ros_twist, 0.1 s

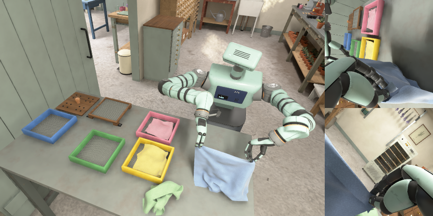R 699 -117 222, 34 0 -94, 94 11 34, 0, tips 14 36 103, 18 47 105, 3 45 104. L 695 108 221, 46 1 -89, 27 95 14, 0, tips 14 -34 103, 18 -46 105, 3 -46 104. Base. Camera 1267 -119 858, -74 -22 -63, -32 94 4

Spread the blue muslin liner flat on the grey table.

right_twist: {linear: {x: -0.062, y: -0.018, z: -0.059}, angular: {x: -0.03, y: 0.13, z: 0.08}}
right_gripper: {position: 0.000}
right_thumb: {thumb_x: 0.000, thumb_y: 0.000, thumb_z: 0.000}
right_index: {index_x: 0.000, index_y: 0.000, index_z: 0.000}
right_middle: {middle_x: 0.000, middle_y: 0.000, middle_z: 0.000}
left_twist: {linear: {x: -0.059, y: -0.008, z: -0.060}, angular: {x: -0.05, y: 0.12, z: 0.12}}
left_gripper: {position: 0.000}
left_thumb: {thumb_x: 0.000, thumb_y: 0.000, thumb_z: 0.000}
left_index: {index_x: 0.000, index_y: 0.000, index_z: 0.000}
left_middle: {middle_x: 0.000, middle_y: 0.000, middle_z: 0.000}
cmd_vel: {linear: {x: 0.000, y: 0.000}, angular: {z: 0.00}}
